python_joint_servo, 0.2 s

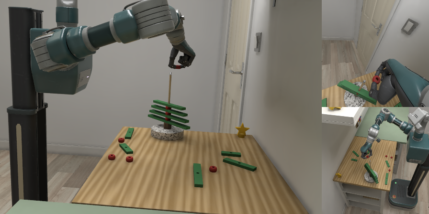R joints 110 18 -91 105 92 -55 53, 442 183 287, -18 19 -96, 72 69 0, 8, tips 18 30 107, 18 62 108, 7 45 64, -10 42 57, -22 41 52. Torso joints 629. Base. Camera 450 -1143 409, -5 98 -21, 100 6 5
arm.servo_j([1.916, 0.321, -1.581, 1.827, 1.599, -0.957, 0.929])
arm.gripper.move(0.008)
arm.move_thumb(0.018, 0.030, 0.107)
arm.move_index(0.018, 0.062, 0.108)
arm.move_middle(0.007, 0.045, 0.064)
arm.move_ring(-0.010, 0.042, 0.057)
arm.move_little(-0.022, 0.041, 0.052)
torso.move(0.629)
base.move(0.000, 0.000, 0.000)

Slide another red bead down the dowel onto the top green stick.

arm.servo_j([1.923, 0.295, -1.590, 1.876, 1.550, -0.948, 1.020])
arm.gripper.move(0.000)
arm.move_thumb(0.017, 0.032, 0.105)
arm.move_index(0.019, 0.057, 0.106)
arm.move_ring(-0.011, 0.042, 0.057)
arm.move_little(-0.021, 0.041, 0.052)
